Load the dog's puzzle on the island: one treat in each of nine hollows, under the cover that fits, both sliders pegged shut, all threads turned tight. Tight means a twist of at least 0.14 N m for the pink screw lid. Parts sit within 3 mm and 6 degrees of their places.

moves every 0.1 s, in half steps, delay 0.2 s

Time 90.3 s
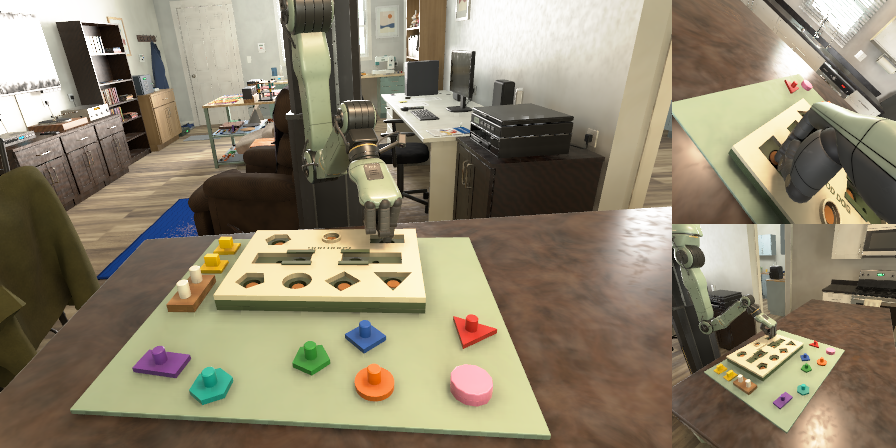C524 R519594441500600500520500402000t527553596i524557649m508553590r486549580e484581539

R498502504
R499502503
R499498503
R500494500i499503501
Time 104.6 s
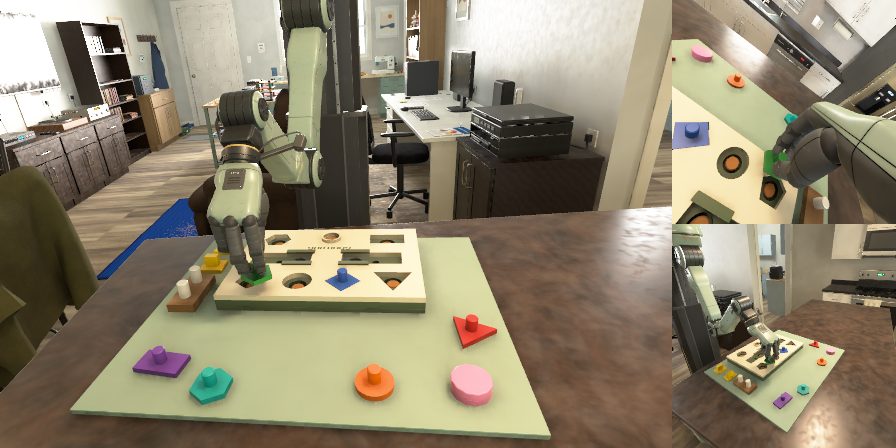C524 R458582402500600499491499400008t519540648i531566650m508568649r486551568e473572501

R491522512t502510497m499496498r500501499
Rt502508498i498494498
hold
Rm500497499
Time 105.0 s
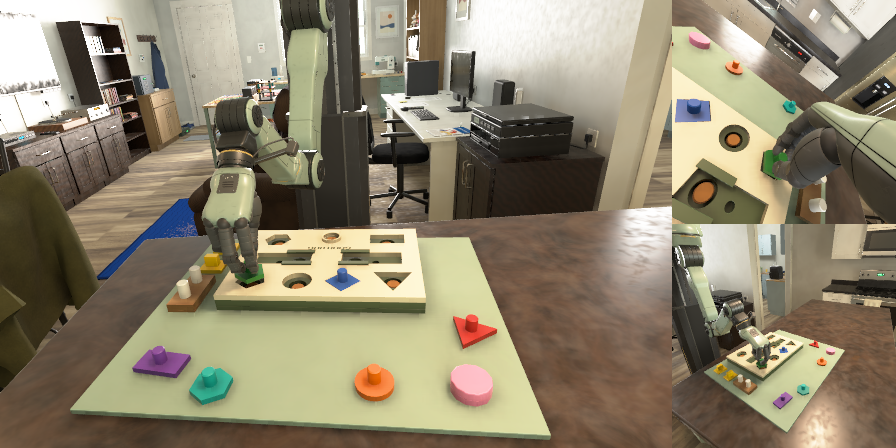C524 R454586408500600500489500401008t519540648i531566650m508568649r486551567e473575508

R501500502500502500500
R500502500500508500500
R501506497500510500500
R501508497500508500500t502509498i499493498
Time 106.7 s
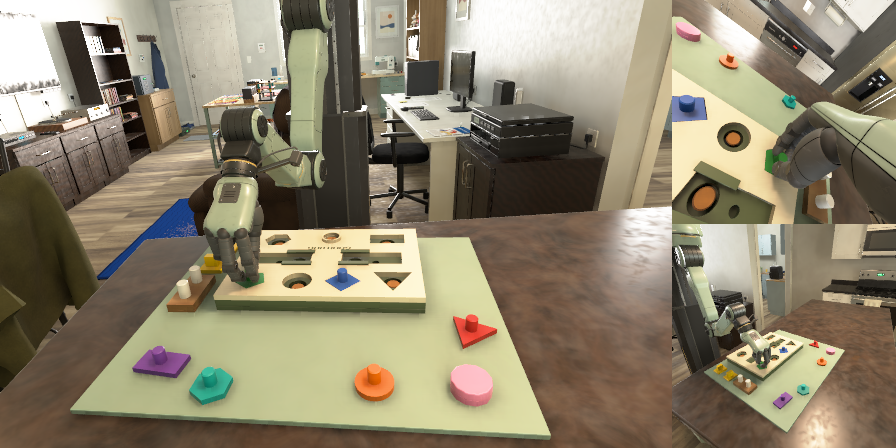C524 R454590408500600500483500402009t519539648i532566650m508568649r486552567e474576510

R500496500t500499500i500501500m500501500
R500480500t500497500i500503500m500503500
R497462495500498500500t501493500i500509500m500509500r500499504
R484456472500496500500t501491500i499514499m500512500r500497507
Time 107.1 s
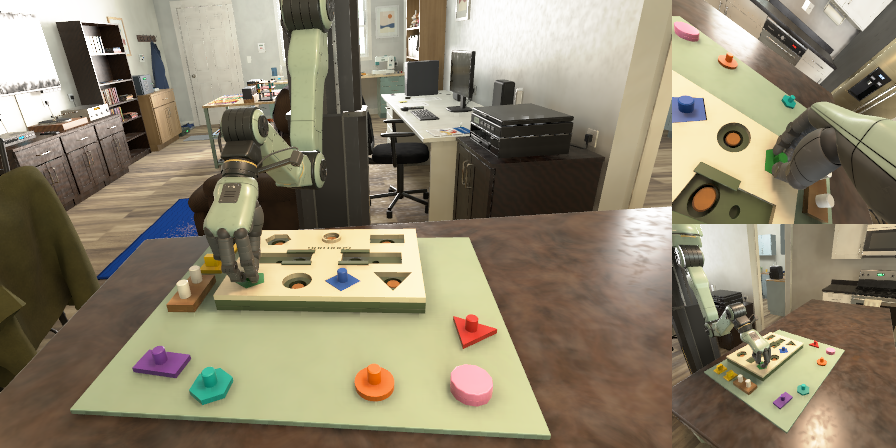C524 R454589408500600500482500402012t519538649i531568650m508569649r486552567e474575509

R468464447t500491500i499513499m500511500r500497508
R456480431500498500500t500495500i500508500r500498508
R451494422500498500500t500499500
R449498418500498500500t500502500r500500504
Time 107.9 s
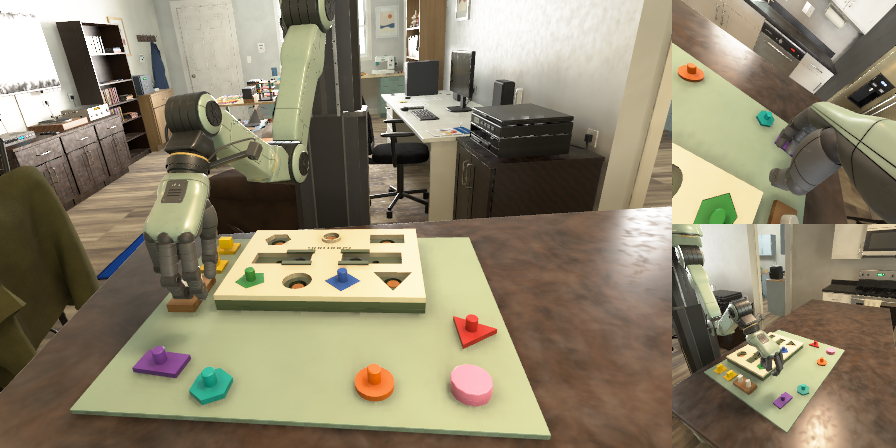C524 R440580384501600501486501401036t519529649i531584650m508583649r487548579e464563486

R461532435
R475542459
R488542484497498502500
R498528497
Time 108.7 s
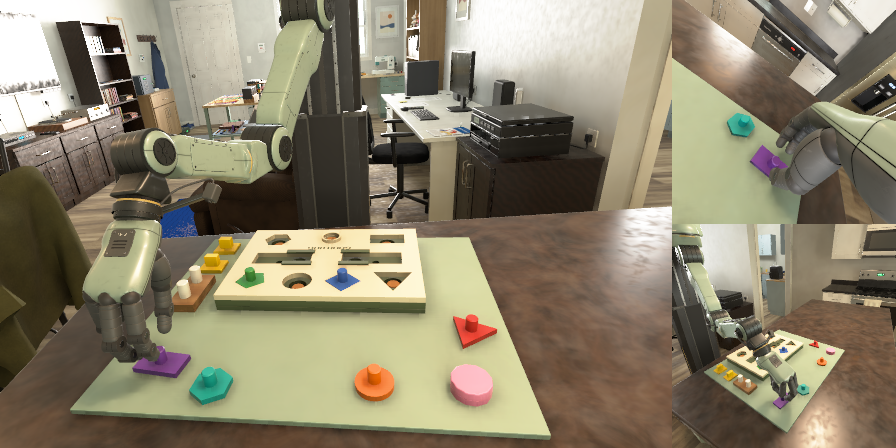C524 R428590365500600500488500401035t519529649i531584650m508583649r487548579e457551474

R500520500t500504500i500494500m500496500
R500524500t500504500i500494500
R500520500t500504500i500494500m500496500
R500516500t500504500i500494500m500496500
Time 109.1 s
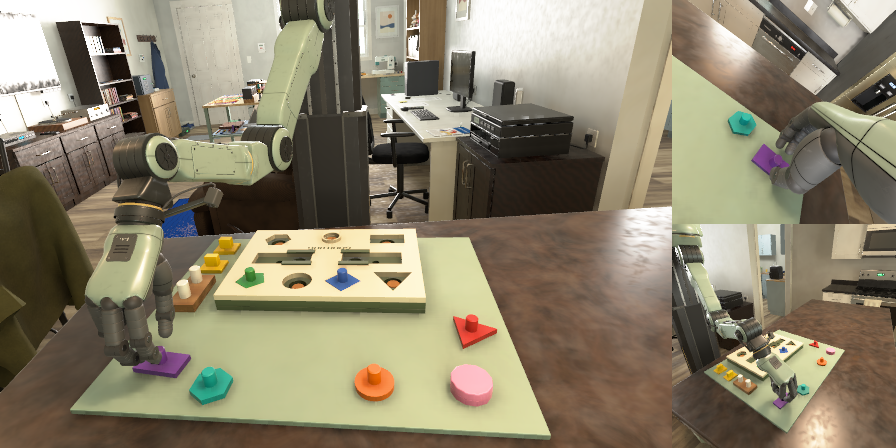C524 R428592365500600500488500401030t520531649i531580650m508581649r487548579e457551474

R500510500t500504500i500494499m500496500
R500504500t500504500i500494499m500496500
Rt500504500i500495500m500496500
Rt500504500m500496500
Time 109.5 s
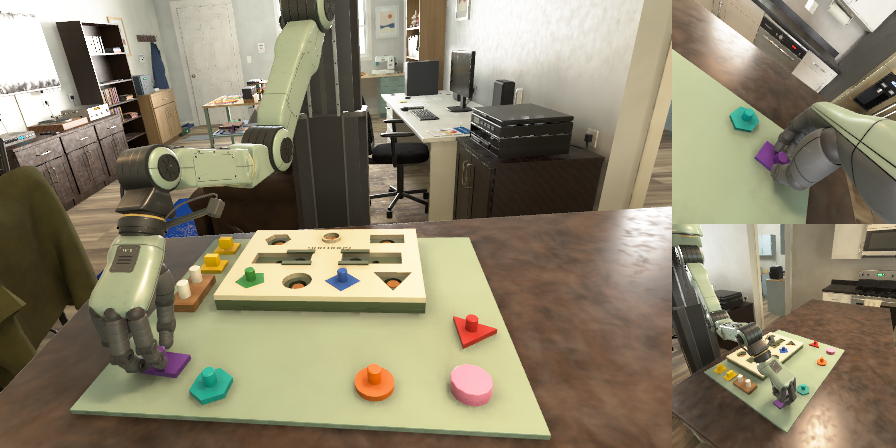C524 R428596365500600500488500401020t520536649i531573650m508576649r487548579e457552475

Rt500504500i500496500m500496500
Rt500499500i499500500m500496501
Rm500496501
Rm500495500
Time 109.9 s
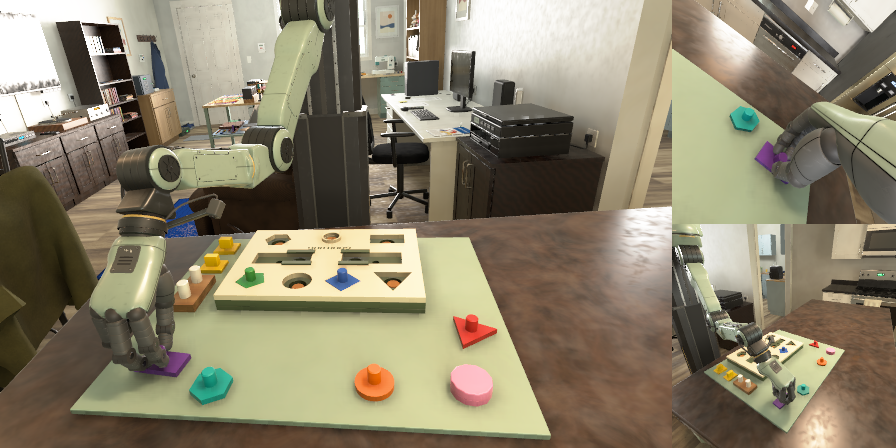C524 R428596365500600500488500401011t520539649i531569650m508571649r487548579e457552475

Rt500504499i500497499m500499499
R500496500t501510498i500495499m500499498r500500498
R504478502t500509498i500496499r500500496
R508454507t500508498m500498499
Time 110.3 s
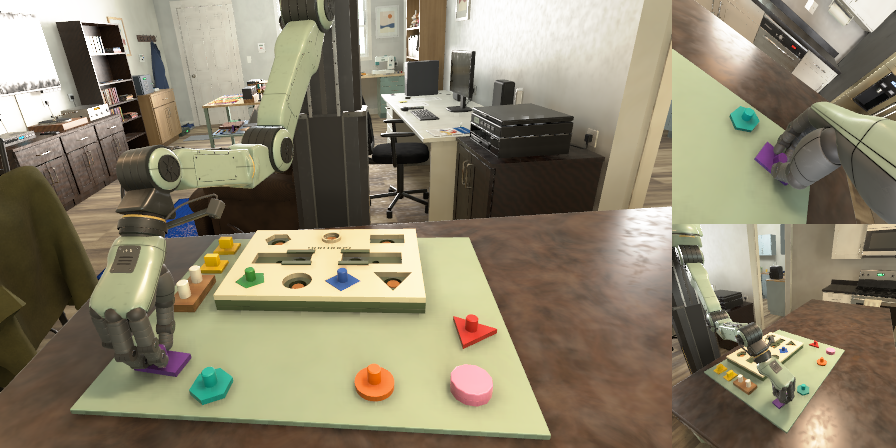C524 R428596365500600500488500401012t520537649i530569650m508567650r487548579e457552475

R529440523t501508498i499495498m500496498r500500496
R551440542500498500500t501509498m500495498r500500497
R569460557t501510497i499494498r500500497
R580480565502498499500t501512497i498494498m500495498r500501497
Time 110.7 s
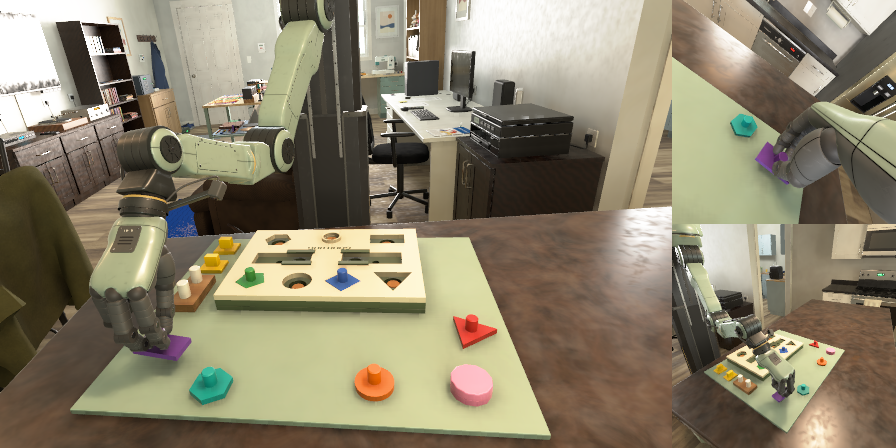C524 R431587367500600500488500401009t519540648i531568650m508569650r487548575e458553476

R584494567r500501497
R582500568502498499500i498493498m499494498r500501497
R583504570502496499500r500501497
R585502569t502512496
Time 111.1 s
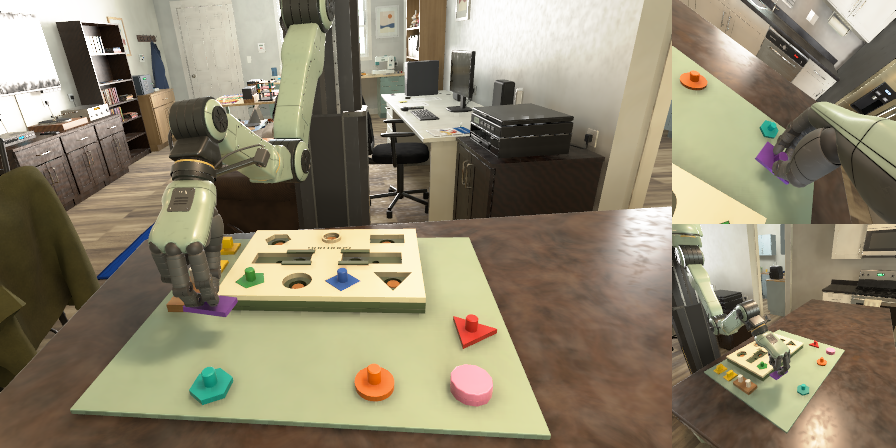C524 R450581383500600499490499401008t519541649i531568650m508569649r487549571e469565489

R585502569
R585502569503498498500r500502499
R582502568
R582502568502496499500
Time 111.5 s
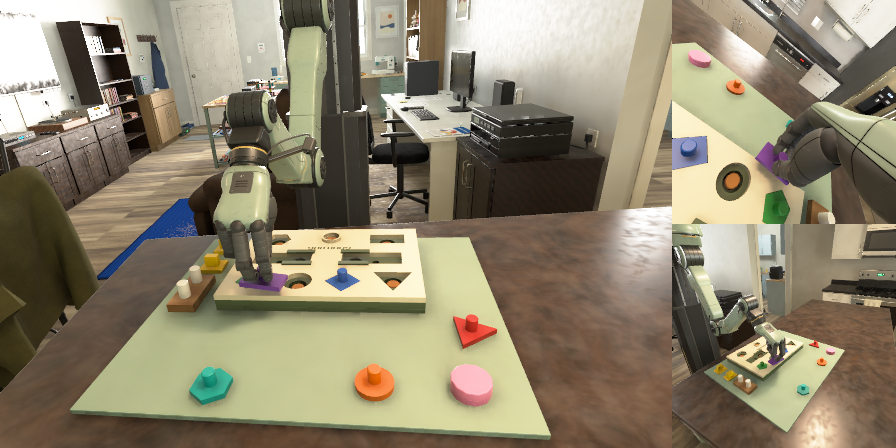C524 R466581396500600499491499400008t520541648i531568650m508568650r487550568e476571498

R583502570
R583502570
R585502569503498501500
R585502569
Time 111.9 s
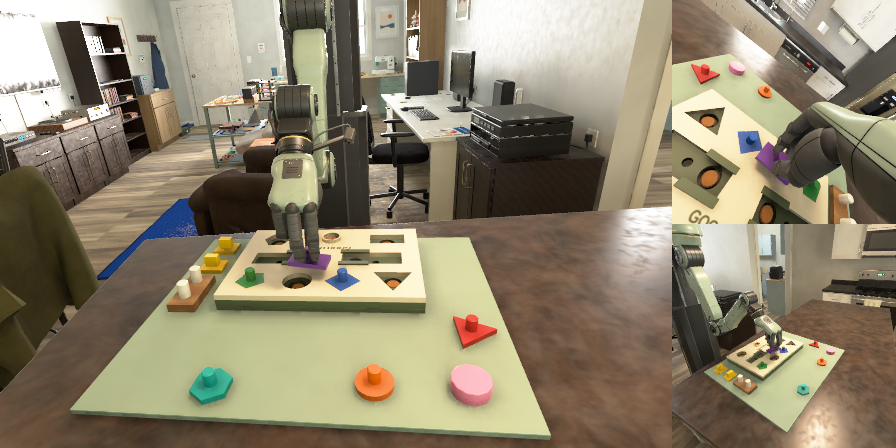C524 R484581411500600499493499400008t520541648i531568650m508568650r486552567e482576511

R585502569502496499500
R582502568
R581502567
R578504564502498499500
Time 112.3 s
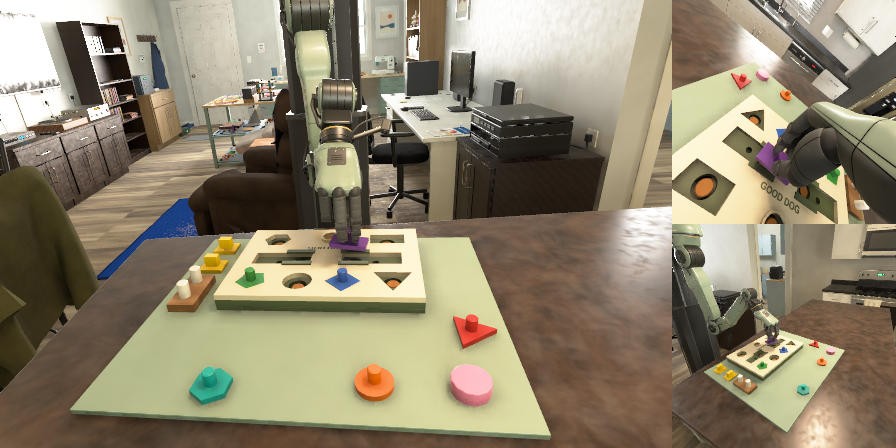C524 R502582426499600499494499400008t520541648i531568650m508568650r486552567e487579522

R556518546
R534528527502498499500
R514522513
Rt500509497m500496498
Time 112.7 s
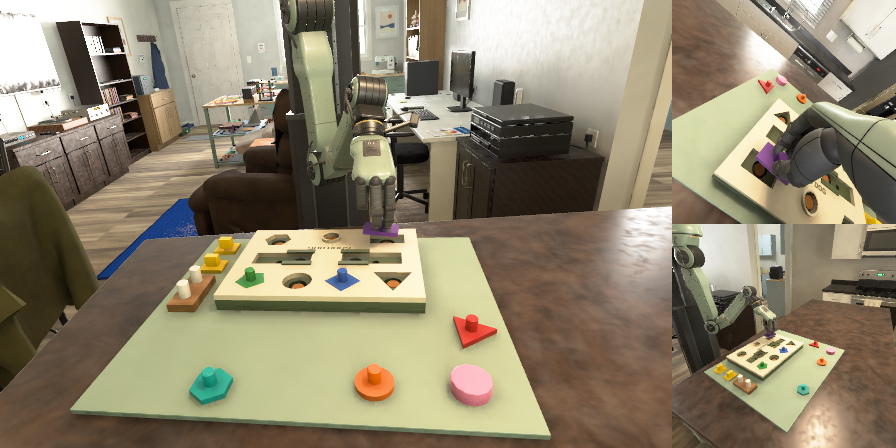C524 R518583440499600499496499400008t520541648i531568650m508568650r486552567e488580531

Rt500507498i499494498m500497499
hold
R502500499502498499500t501508498i499495498
R502502499502490499500
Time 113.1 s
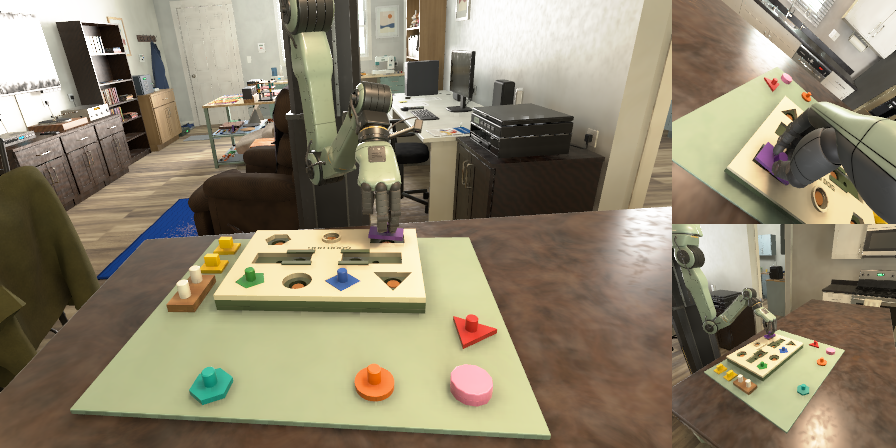C524 R520586441500600500496500400008t519540648i531568650m508568650r486552567e487581533

R502506499500484500500
R502508499
R502508499499496498500
R500510500
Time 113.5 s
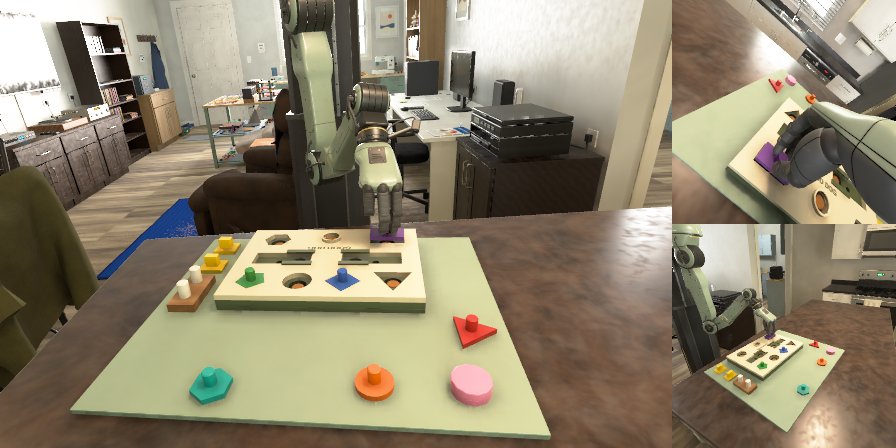C524 R520587441500600500503500400009t519540648i531568650m508568650r486552567e486581533

R500510500500500500500
R502510499
R502512499t501511497i499495498m500497498
R502500499t502513497i499494498m500496498
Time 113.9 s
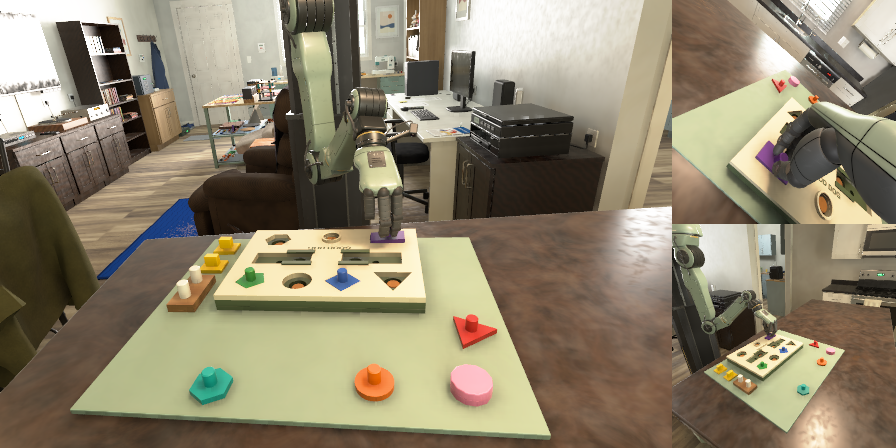C524 R520589441500600500504500400009t519540648i530567650m508568650r486552567e486581535

Rt502513496
hold
hold
hold
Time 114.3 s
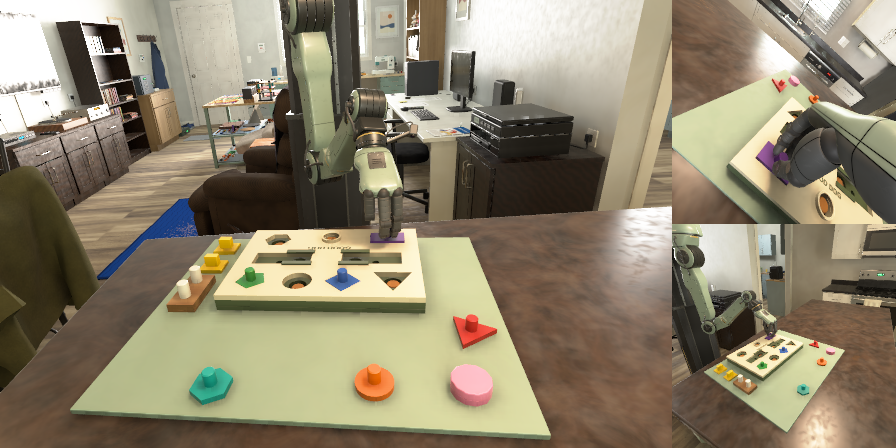C524 R520589441500600500504500400008t519541648i531567650m508568650r486552567e486581535

hold
R503490501t501509498
R501480502t501507498i499495498m500497498
R500484500
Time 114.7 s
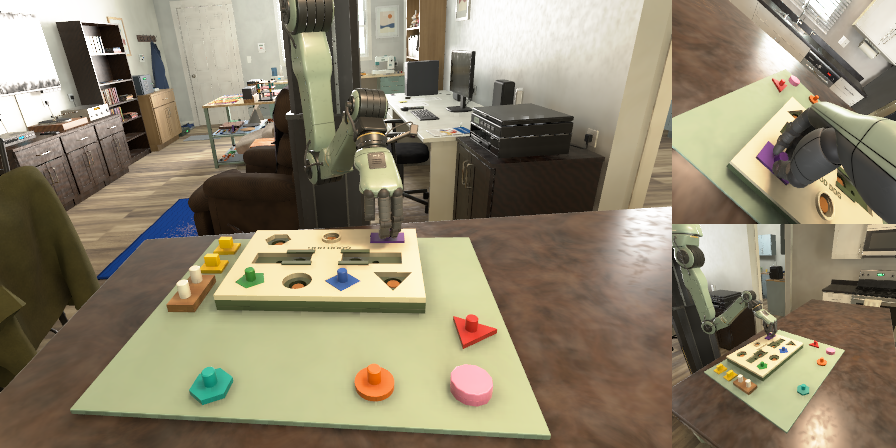C524 R520589441500600500504500400008t519541648i531568650m508568650r486552567e486581535

Rm500497499
hold
hold
hold
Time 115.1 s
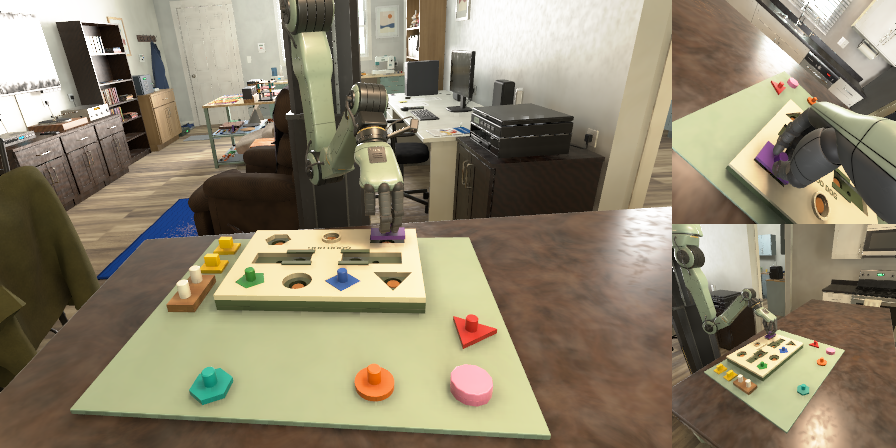C524 R521586441500600500504500400008t519540648i531567650m508569649r486552567e486581533

R498502501
R498504501
R498508501
R500510500
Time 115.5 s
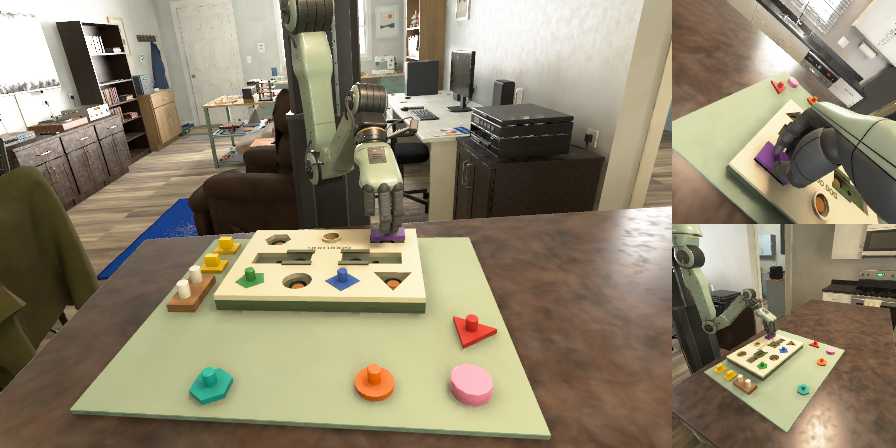C524 R520587441500600500504500400008t519541648i531567650m508569650r486552567e486581534

R500510500
R500508500
R500510500
R500510500t502509498i499495498
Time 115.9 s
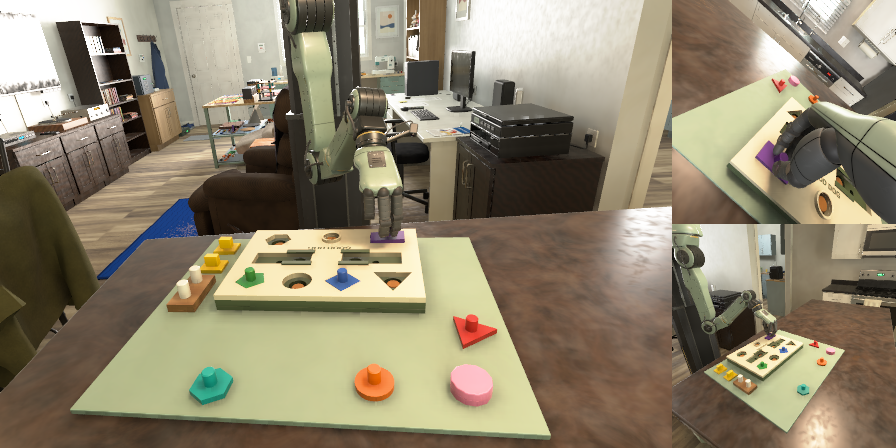C524 R520589441500600500504500400008t519540648i531567650m508568650r486552567e486581535

R502498499t503511497i498494498m500496498
Rt502512497
R500498500
hold
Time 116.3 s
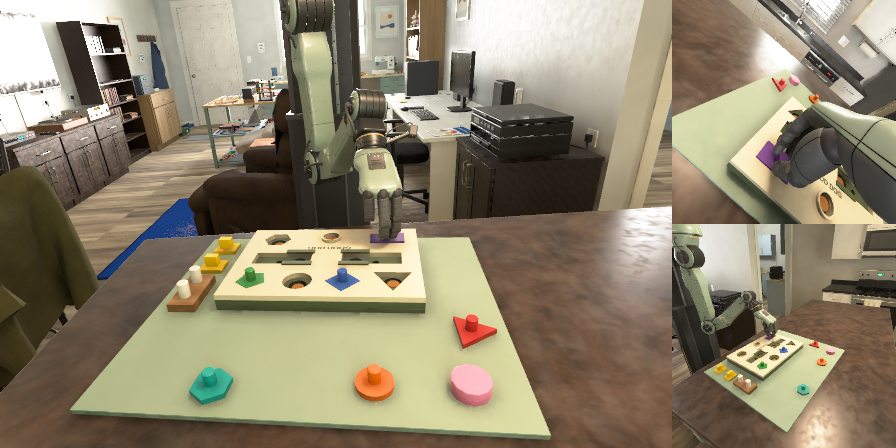C524 R520589441500600500504500400008t520540648i530567650m508568650r486552567e486581535

hold
hold
R501490502t502509498
R501480502t502507498i499494498m500497499
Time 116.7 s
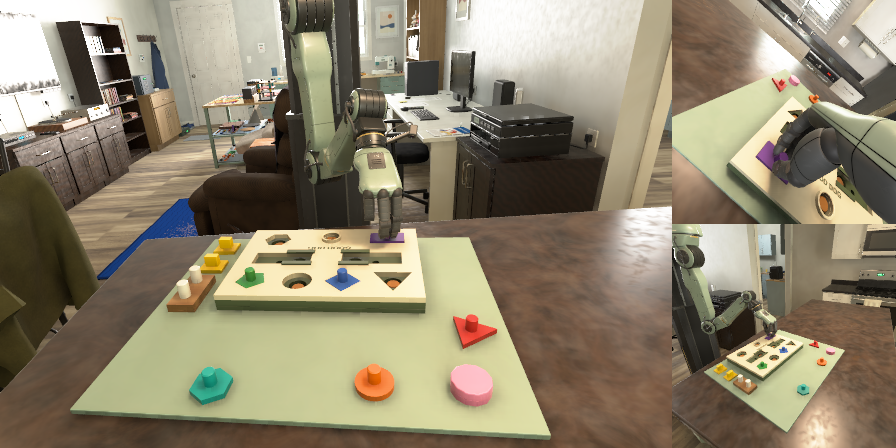C524 R520589441500600500504500400008t520541648i530568650m508568650r486552567e486581535

hold
Rt501508498
R500500500
hold
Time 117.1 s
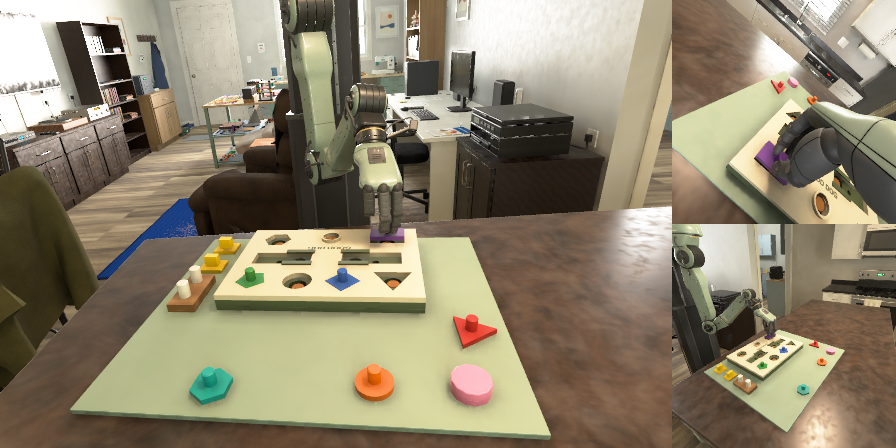C524 R520587441500600500504500400009t520540649i530568650m508568650r486552567e486581534

hold
R499500498500494500500
R498500497500488500500
R498504497
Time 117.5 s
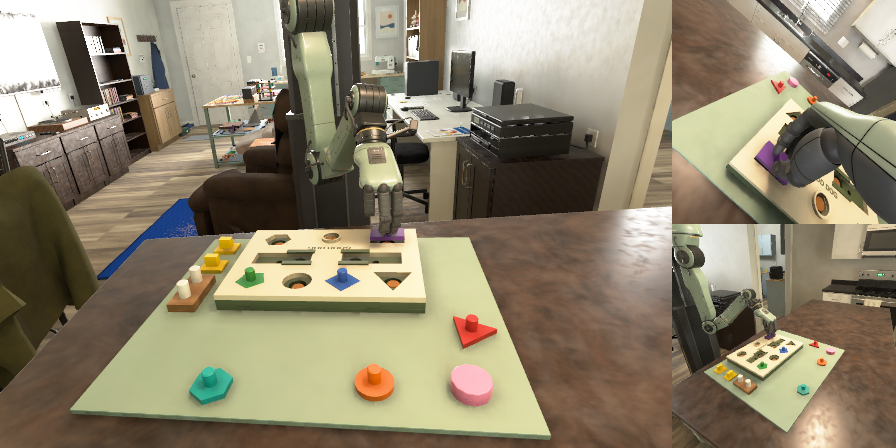C524 R520586441500600500506500400009t520540649i531568650m508568650r486552567e486581534

R500508500
R500510500
R500510500
R500510500
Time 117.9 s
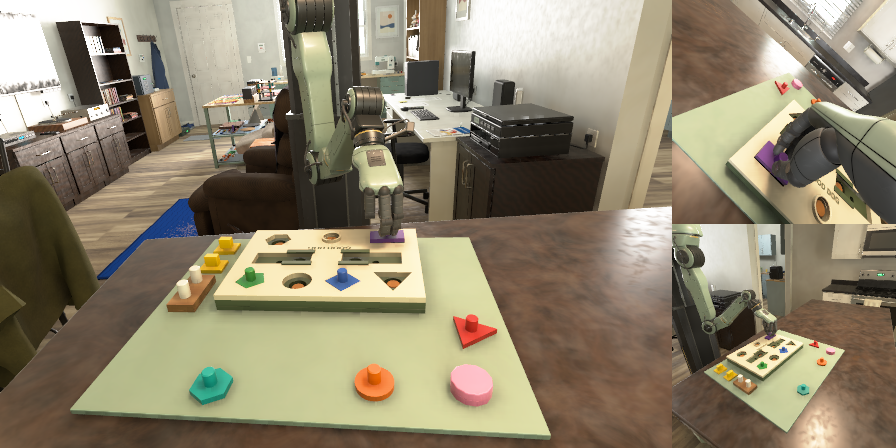C524 R520588441500600500510500400009t520540649i531568650m508568650r486552567e486581534

R500500500t501510497
Rt501509497m500498499
hold
Rt500508498
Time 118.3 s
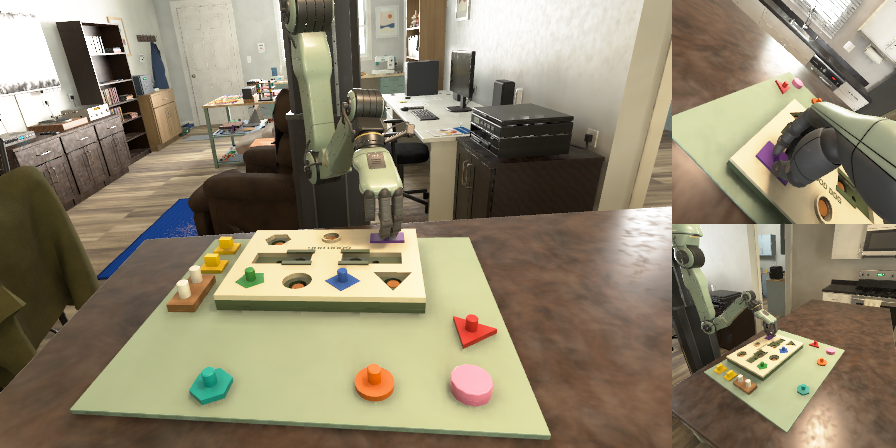C524 R520588441500600500510500400008t520540649i530567650m508568650r486552567e485581535

hold
hold
R499498498
R499492498
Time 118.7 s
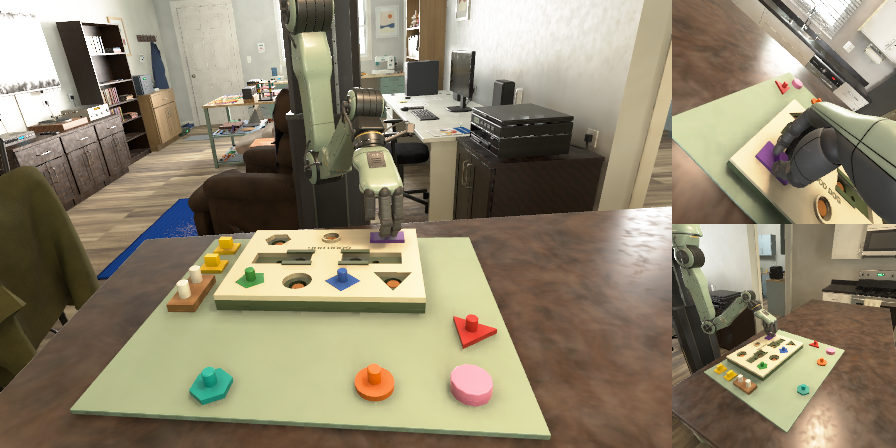C524 R520588441500600500510500400009t520540649i530567650m508568650r486552567e485581535

R500486500500498500500
R500488500
hold
hold
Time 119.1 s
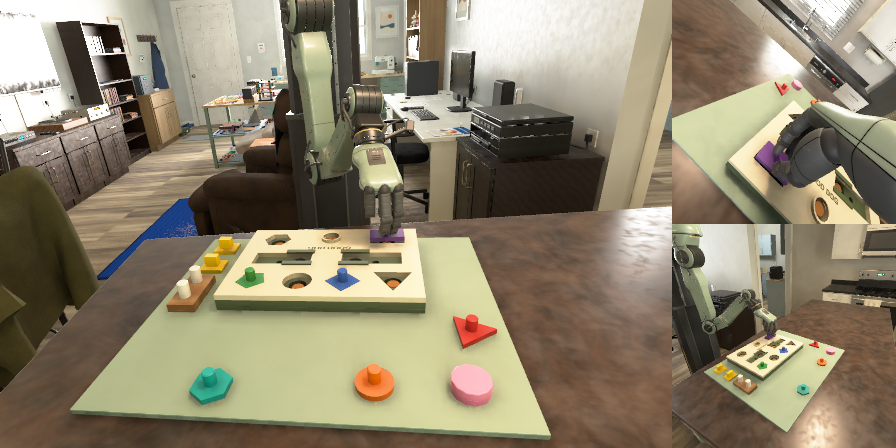C524 R520586441500600500511500401009t519540649i530567650m508568650r486552567e486581534

hold
R499502503500504500500
R500504504500510500500
R502506503500510500500
R502508503
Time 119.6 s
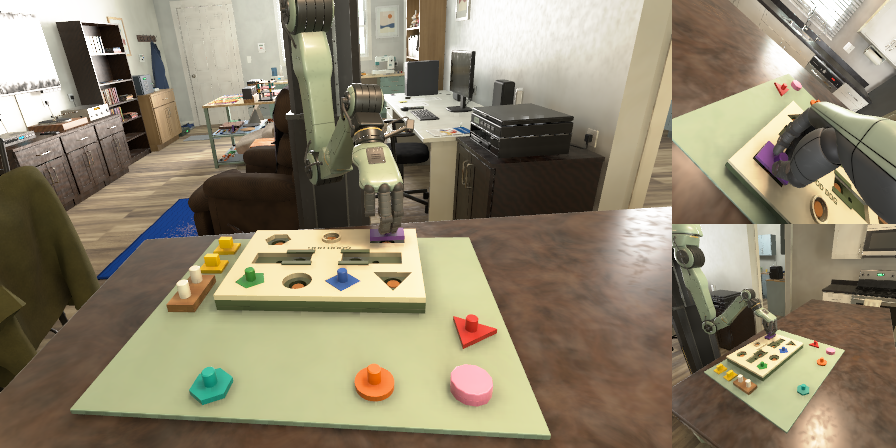C524 R520586441500600500509500400009t519540649i530567650m508568650r486552567e486581534

R501510502
R500510500
R500510500
R500500500t501510497i499493497m500496498
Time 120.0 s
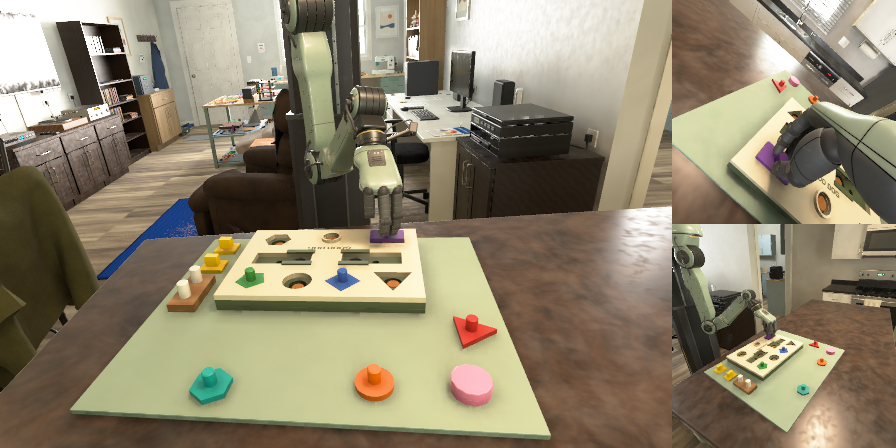C524 R520588441500600500505500400008t519541649i530567650m508568650r486552567e486581535

hold
hold
Ri498493498
hold
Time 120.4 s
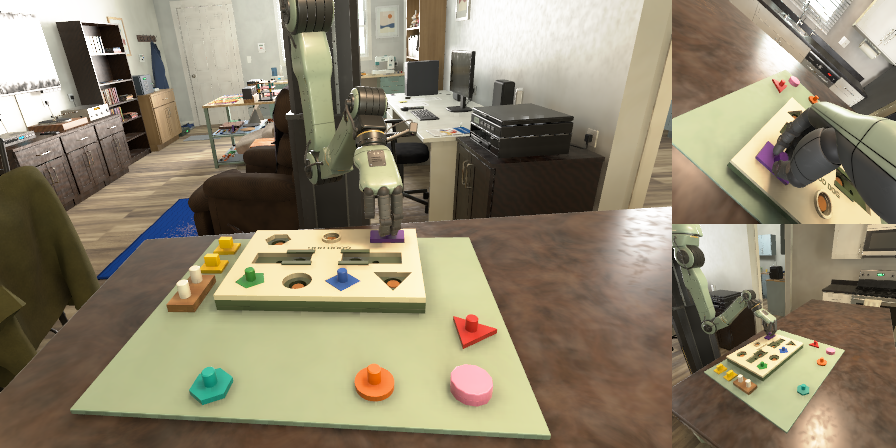C524 R520588441500600500505500400008t519541648i531567649m508569650r486552567e486581535

R500500500
R500498500t501507498i499494498m500497499
R500492500
R500490500
